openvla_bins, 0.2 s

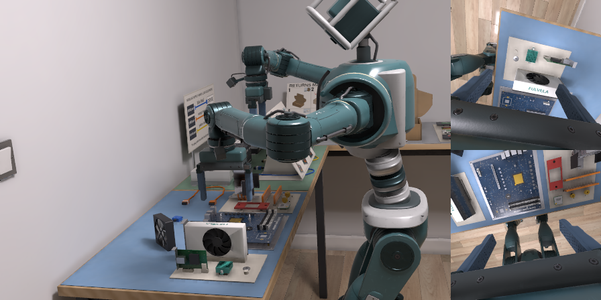R 103 -78 1707, 8 97 22, 27 -23 93, 110. L 2 116 1408, 8 97 23, -96 1 28, 110. Base. Camera 638, -8 -97 -22

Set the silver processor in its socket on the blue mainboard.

128 128 128 128 128 128 255 128 128 128 128 128 128 255 140 131 129
